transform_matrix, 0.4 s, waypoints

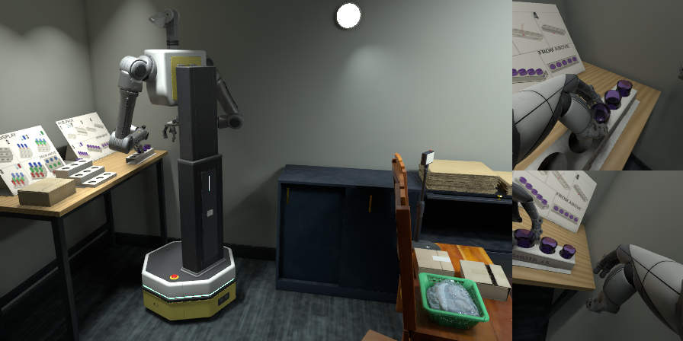R 446 -293 110, 21 0 -98, 98 -1 21, 53, tips 13 16 134, 26 85 135, 7 85 135, -11 44 71. L 503 -92 57, -3 -54 -84, -99 11 -4, 36, tips 14 -23 134, 27 -76 136, 8 -75 135, -11 -47 60. Base. Camera -1585 1520 665, 56 -78 -28, -81 -59 1
right matrix: 0.014 0.978 0.209 0.446 1.000 -0.014 -0.002 -0.293 0.001 0.209 -0.978 0.110; gripper: 0.053; thumb: 0.013 0.016 0.134; index: 0.026 0.085 0.135; middle: 0.007 0.085 0.135; ring: -0.011 0.044 0.071
left matrix: -0.113 -0.993 -0.027 0.503 -0.833 0.110 -0.543 -0.092 0.542 -0.039 -0.839 0.057; gripper: 0.036; thumb: 0.014 -0.023 0.134; index: 0.027 -0.076 0.136; middle: 0.008 -0.075 0.135; ring: -0.011 -0.047 0.060
base: 0.000 0.000 0.000

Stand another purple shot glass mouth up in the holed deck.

right matrix: 0.014 0.978 0.208 0.446 1.000 -0.014 -0.003 -0.293 0.000 0.208 -0.978 0.110; thumb: 0.013 0.017 0.134; index: 0.026 0.086 0.135
left matrix: -0.110 -0.993 -0.031 0.501 -0.835 0.109 -0.539 -0.084 0.539 -0.033 -0.841 0.073; gripper: 0.053; thumb: 0.013 -0.014 0.134; index: 0.026 -0.087 0.135; middle: 0.007 -0.087 0.136; ring: -0.011 -0.045 0.065
